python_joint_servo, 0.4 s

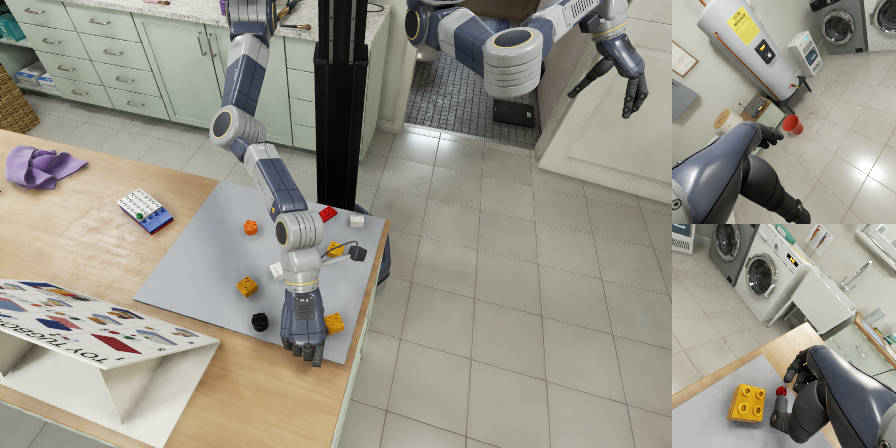R joints -3 65 -54 32 29 -49 29, 729 -26 10, 6 0 -100, 99 13 6, 9, tips 18 29 106, 18 64 108, 6 43 74, -10 40 66, -22 39 59. L joints 22 99 73 107 -67 -95 -74, 242 590 260, 0 0 -100, -62 -78 0, 96, tips 15 12 123, 21 -106 124, 4 -106 125, -13 -107 122, -28 -104 102. Torso joints 589. Base. Camera 1008 10 702, -65 0 -76, -3 100 2
right.servo_j([-0.050, 1.131, -0.939, 0.564, 0.500, -0.852, 0.502])
right.gripper.move(0.009)
right.move_thumb(0.018, 0.029, 0.106)
right.move_index(0.018, 0.064, 0.108)
right.move_middle(0.006, 0.043, 0.074)
right.move_ring(-0.010, 0.040, 0.066)
right.move_little(-0.022, 0.039, 0.059)
left.servo_j([0.380, 1.734, 1.268, 1.860, -1.175, -1.658, -1.286])
left.gripper.move(0.096)
left.move_thumb(0.015, 0.012, 0.123)
left.move_index(0.021, -0.106, 0.124)
left.move_middle(0.004, -0.106, 0.125)
left.move_ring(-0.013, -0.107, 0.122)
left.move_little(-0.028, -0.104, 0.102)
torso.move(0.589)
base.move(0.000, 0.000, 0.000)

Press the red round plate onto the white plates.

right.servo_j([-0.054, 1.123, -0.940, 0.556, 0.494, -0.838, 0.506])
right.gripper.move(0.008)
right.move_thumb(0.018, 0.032, 0.106)
right.move_index(0.018, 0.062, 0.108)
right.move_middle(0.006, 0.044, 0.074)
right.move_little(-0.021, 0.039, 0.059)
